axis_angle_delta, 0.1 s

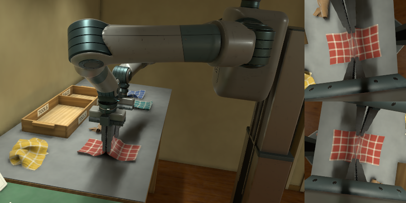R 499 -29 45, 0 21 -98, 100 0 0, 4. L 502 90 44, 0 -9 -100, -100 1 0, 6. Base. Camera 253 1049 604, 9 -94 -34, -99 -13 10

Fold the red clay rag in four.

right position: -0.1 0.0 4.7; rotation: -0.98 0.22 0.00 0.1; gripper: 0.0
left position: -0.1 0.1 4.7; rotation: 0.23 0.97 -0.01 0.1; gripper: 0.7
base: 0.0 0.0 0.0
